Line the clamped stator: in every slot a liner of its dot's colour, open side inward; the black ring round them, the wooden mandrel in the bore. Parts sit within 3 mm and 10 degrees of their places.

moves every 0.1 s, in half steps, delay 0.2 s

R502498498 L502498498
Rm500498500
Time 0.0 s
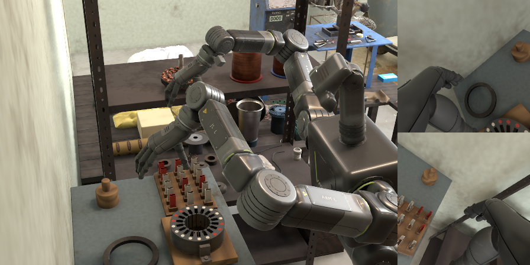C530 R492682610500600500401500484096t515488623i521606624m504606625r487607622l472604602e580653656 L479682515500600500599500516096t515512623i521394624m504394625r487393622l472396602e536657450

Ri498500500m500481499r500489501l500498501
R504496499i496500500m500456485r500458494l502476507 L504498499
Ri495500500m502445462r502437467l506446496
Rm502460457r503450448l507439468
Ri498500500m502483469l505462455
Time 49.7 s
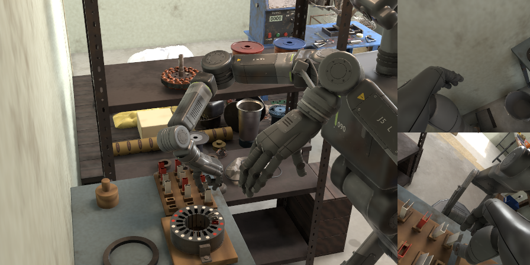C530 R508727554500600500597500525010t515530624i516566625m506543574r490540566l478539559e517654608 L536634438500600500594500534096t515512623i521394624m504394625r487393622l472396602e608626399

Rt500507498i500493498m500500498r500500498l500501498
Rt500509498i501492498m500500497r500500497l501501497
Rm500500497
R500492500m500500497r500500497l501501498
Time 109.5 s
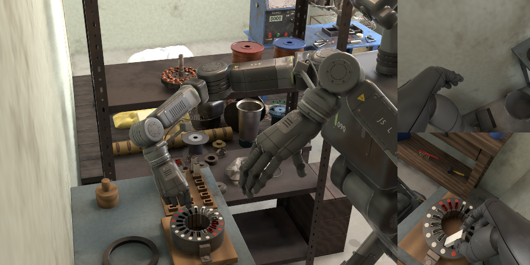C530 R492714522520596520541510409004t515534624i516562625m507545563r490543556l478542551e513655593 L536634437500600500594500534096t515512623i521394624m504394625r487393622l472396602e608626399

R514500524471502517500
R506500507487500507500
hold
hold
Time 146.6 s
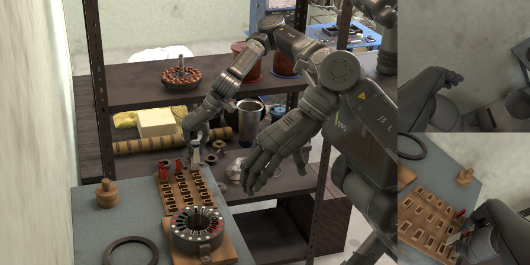C530 R499708585502600497404501472005t515532624i516560625m507544567r490540559l479540553e563641658 L536634438500600500594500534096t515512623i521394624m504394625r487393622l472396602e608626399

R471498357488482484500t501504499i501496499m500501500r499502500l500501500
R473500354488482484500t501506499i501494499r499501501l500500501
R476500360491482486500t501509497i501491497r499501500
R478498366491484486500t501509498i501491497m500500499r500501499l500500499
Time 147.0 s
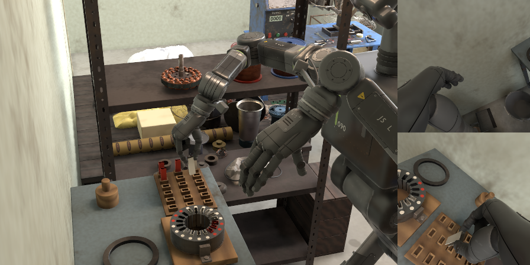C530 R494705559513599490409508459006t515532624i516561625m507544564r490542557l478541552e546651648 L536634438500600500594500534096t515512623i521394624m504394625r487393622l472396602e608626399

R479498373491484488500t500507498i501493498
R482500387491486488500i501493498e442520409
R483498399491486490500t500508498
R484500413494488491500t501507498
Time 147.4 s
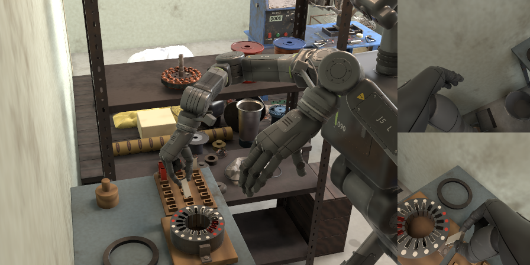C530 R490705532524596487415514449005t515532624i516560625m507545564r490543557l478541552e528660628 L536634438500600500594500534096t515512623i521394624m504394625r487393622l472396602e608626399

R487508427496492493500i501494498m500500501r500500501l501500501
R491514443497494495500t501505499
R495520458497494495500m500500502
R496520474497496497500t501508498i501492498
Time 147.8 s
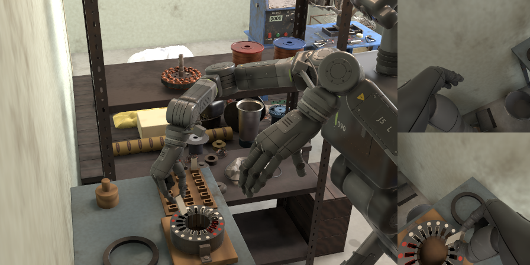C530 R487706515532594486421518442005t515532624i516560625m507544564r490543557l478541552e520663612 L536634438500600500594500534096t515512623i521394624m504394625r487393622l472396602e608626399

R498516484498498498500t501510497i501491497m500500499
R500510492r500500499l500500499
Rt500508498i501492498
hold
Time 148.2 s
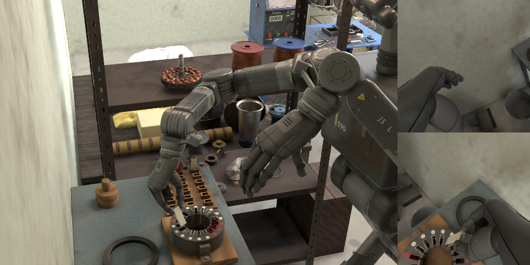C530 R486710510535593485423519439005t515532624i516560625m507544565r490543558l479541552e518665605 L536634438500600500594500534096t515512623i521394624m504394625r487393622l472396602e608626399

hold
Rt501507499i501493498
Rt501505499i501495498m500500501l500500501
Rt501504499i501496499m500500502r500500502
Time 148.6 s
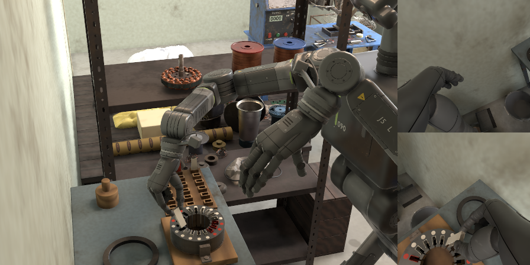C530 R486710509534593485423519439005t515532624i516560625m507544564r490542557l478541552e518666605 L536634438500600500594500534096t515512623i521394624m504394625r487393622l472396602e608626399

R503498503t501503499m500500503r500499503l501499502
Ri500497499m500499503r500499503l501499503
Rt500502499i500497499m500499503r500499503
Rm499500503l500500502
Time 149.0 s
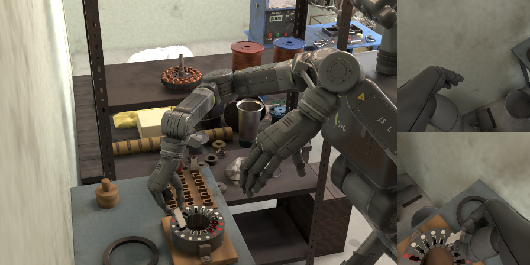C530 R486710510534593485423519439006t515532624i516561626m507544566r490542559l479540553e518666605 L536634438500600500594500534096t515512623i521394624m504394625r487393622l472396602e608626399

Rt500503499r500499502l500500502
Rt501508498i501493498r500500501l500500501
Rt501511497i502490497m500500498r500501498l500500498
R500504502498502500500m500500497r500500497
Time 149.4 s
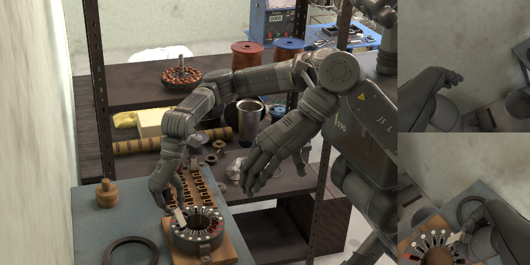C530 R486710510534593485423519439006t515531624i516561625m506544569r490541562l478540556e519666605 L536634438500600500594500534096t515512623i521394624m504394625r487393622l472396602e608626399

R500510502498504500500r500500497l501501498
R500512502i501490497m500500497r500501497l501501498
R500508502m500500497r500501497l500501498
R498504502
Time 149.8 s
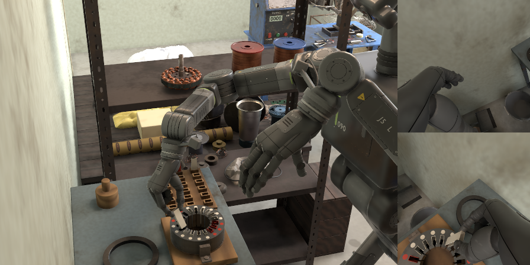C530 R486712510534593484422518441004t515533624i516560625m506544567r490541559l479541554e519666605 L536634438500600500594500534096t515512623i521394624m504394625r487393622l472396602e608626399

R497502503t501509498i501491497m500501498r499501498l500501498
R497502503500500502500t501508498i501492497
R498500500503500505500t501507499i501493498r500501500
R511500495511504520500t501505499i501495499m500500501r500500501l500499501
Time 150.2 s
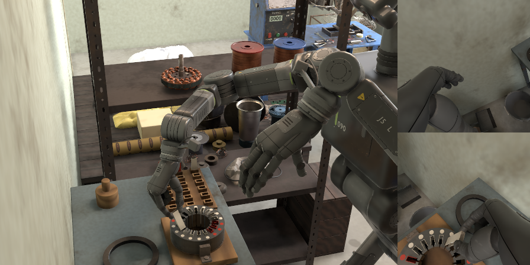C530 R485713510534593484422518441005t515532624i516560625m506545564r490542556l478542551e519667605 L536634438500600500594500534096t515512623i521394624m504394625r487393622l472396602e608626399

R524498490517506537500m500499502r500499502l500499502
R536498488519504549500t500504499i500495499m500499503r500499502
R536500488519502549500i500496499m500499503r500499502l501499502
R523500493511502532500t500503499i500497499m500500503r500499503l501499502
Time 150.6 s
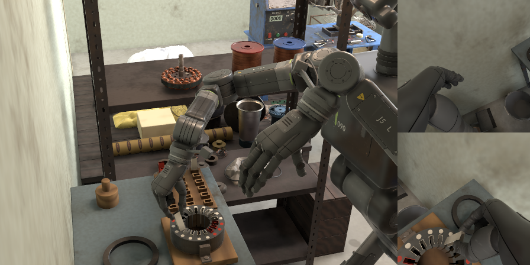C530 R487714509517598491418509444005t515532625i516560626m506544565r490542558l478541552e519667605 L536634438500600500594500534096t515512623i521394624m504394625r487393622l472396602e608626399

R510498498t500502499m500500503l501499503
Rm500500503r500500503
R500498502i500497499r500500502l500500502
Rt500504499m500500502
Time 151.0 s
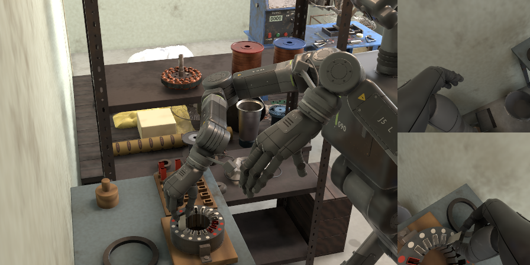C530 R490714508499600498417498445006t515531624i515561626m506544568r490541561l479540555e518668602 L536634437500600500594500534096t515512623i521394624m504394625r487393622l472396602e608626399

R502504502t500507498i501494498m500501500
R502516502t501510498i502491497m500500497r500500498l500501498e500502500
R502530502t501510498i502490497r500500497l501501498
R500536502m500500497l501501498
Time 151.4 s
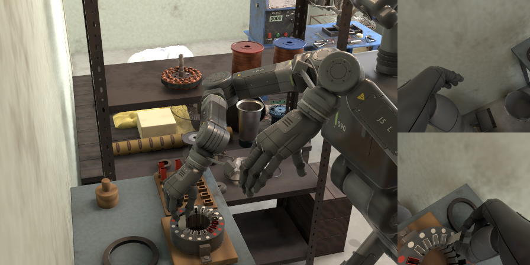C530 R490715508499600498417498445005t515532624i516560625m506544570r490541562l478540556e518668602 L536634438500600500594500534096t515512623i521394624m504394625r487393622l472396602e608626399

R500532502t500505499i500495499m500501500r500500499
R500520502t500500499i499500500m500500502r500500502l500499501
R500508502t500499500i500501500m500500502r500500502l500499502
R502502502t500498500i500502500
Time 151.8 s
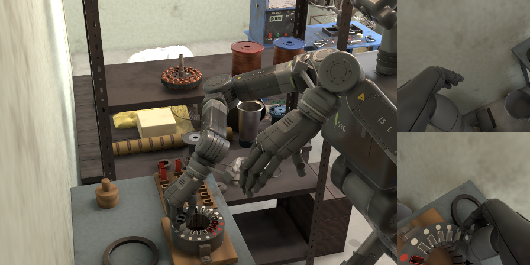C530 R490721508499600498417498445005t515532624i516560625m506544567r490541560l479541554e519670602 L536634437500600500594500534096t515512623i521394624m504394625r487393622l472396602e608626399

Rt500498500i500502500
Rt500497500i500503500
Ri499504500m500500502r500500501l500500501
Rm500499503r500500502l500500502
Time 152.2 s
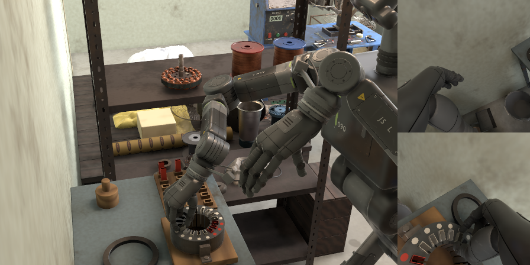C530 R490722508499600498417498445009t515530624i516563626m506544569r490541562l479540556e519671602 L536634438500600500594500534096t515512623i521394624m504394625r487393622l472396602e608626399

R502486502t500499500m500499503
R501470504i500501500m500500502r500500502l500500502
R502458528500504502500m500500502r500500502
R506456562502508500500m500500502
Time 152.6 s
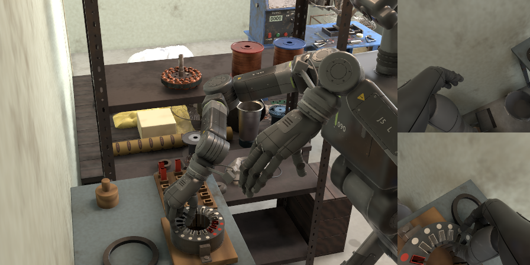C530 R490721508499600498417498445012t515528624i515566626m507543572r490541564l478540558e519671602 L536634437500600500594500534096t515512623i521394624m504394625r487393622l472396602e608626399

R509468601502512500500r500499501l501499501e522472587
R511484629500514500500r500499501e539470610
R512496643500514500500e556470621
R513500645500514498500e568466620
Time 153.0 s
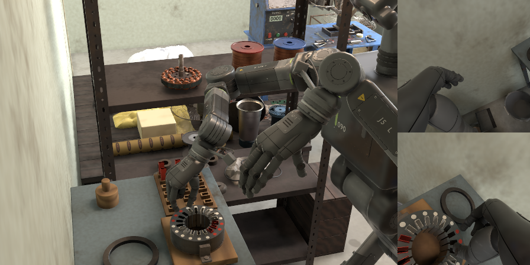C530 R491714521498600499413498450013t515527624i515567626m507543574r490540566l479539559e521666611 L536634437500600500594500534096t515512623i521394624m504394625r487393622l472396602e608626399

R511500645502516498500e577460614
R512500643502516498500e586454606
R512498643502514500500e591444594
R512498641502514500500
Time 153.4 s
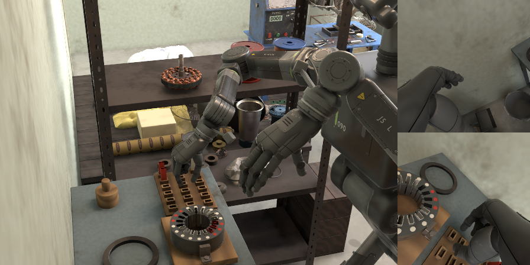C530 R493714550499600499409498459013t515527624i515567626m507543574r490540566l479539560e534660635 L536634438500600500594500534096t515512623i521394624m504394625r487393622l472396602e608626399

R512498633502514500500
R511500621502512498500
R510506605502510498500
R506516589500510500500
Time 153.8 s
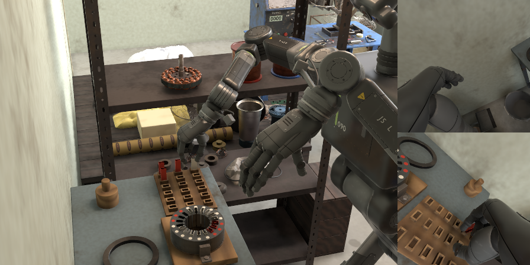C530 R496714578499600500405499468013t515527624i515567626m507543574r490540566l479539560e553648653 L536634438500600500594500534096t515512623i521394624m504394625r487393622l472396602e608626399

R505524569500508500500
R503528551500506500500
R503526530
R500520518
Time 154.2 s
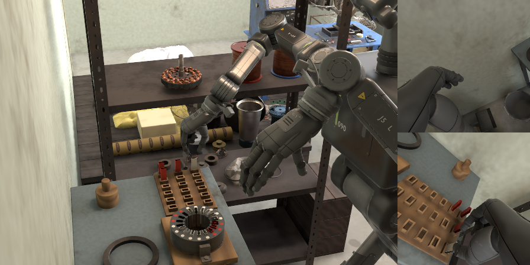C530 R497718595499600499403499474013t515527624i515567626m507543574r490540566l479539560e566640659 L536634438500600500594500534096t515512623i521394624m504394625r487393622l472396602e608626399

R500510508
hold
hold
hold
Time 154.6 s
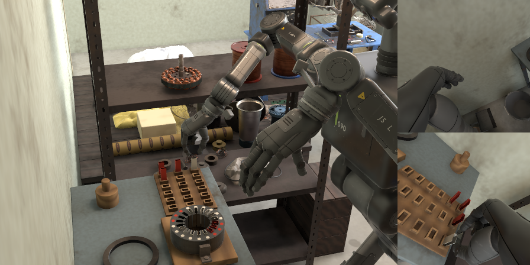C530 R497721598500600500403499475013t515527624i515567626m507543574r490540566l479539560e567639659 L536634438500600500594500534096t515512623i521394624m504394625r487393622l472396602e608626399

hold
R499498496
R499498494
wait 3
R502518498
R502536500t500503500i500497500
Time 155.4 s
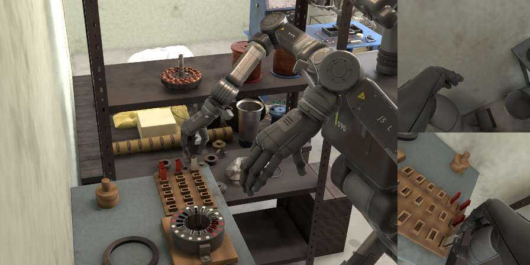C530 R497721598499600500403499475013t515527624i515567626m507543574r490540566l479539560e567639659 L536634438500600500594500534096t515512623i521394624m504394625r487393622l472396602e608626399

R502536500t500502500
R500522500t501507498i501493498m500500499r500500499l500500499
R500508498t500503500i500496500m499500500r499500500l500501500
Rt500503499i500496499l500500499
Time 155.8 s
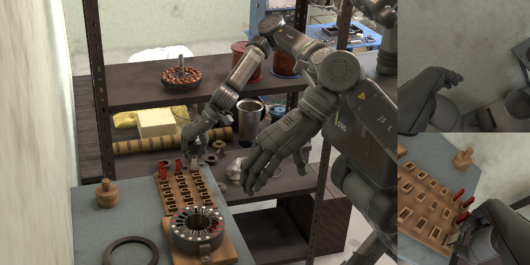C530 R497727598500600500403500475010t515529624i515565626m507543574r490540566l479539560e565641658 L536634438500600500594500534096t515512623i521394624m504394625r487393622l472396602e608626399

Rt501506499i501493498m500500498r500501498l500500498
Rt501508498i501492497m500500497r500500497
Rt501508498i501492498m500500497l501501497
Rt501509498m500500497r500500497
